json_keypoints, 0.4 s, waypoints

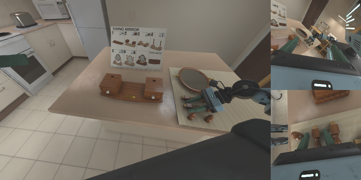R 374 -374 28, 28 64 -71, 92 -40 0, 47. L 347 152 375, 14 -99 -7, -92 -16 37, 110. Base. Camera 175 -20 447, 67 -17 -72, -25 -97 0
{"right": {"points": [340.5, -451.7, 113.5, 343.4, -361.2, 28.1, 404.5, -387.5, 28.0]}, "left": {"points": [329.8, 270.3, 383.4, 287.4, 141.6, 398.7, 406.6, 162.2, 351.1]}, "base": [0.0, 0.0, 0.000]}

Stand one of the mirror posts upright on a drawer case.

{"right": {"points": [339.5, -451.2, 113.8, 359.6, -368.1, 28.1, 388.5, -380.7, 28.5]}, "left": {"points": [329.4, 270.3, 383.6, 287.2, 141.4, 399.2, 406.3, 162.3, 351.3]}, "base": [0.0, -0.1, 0.000]}
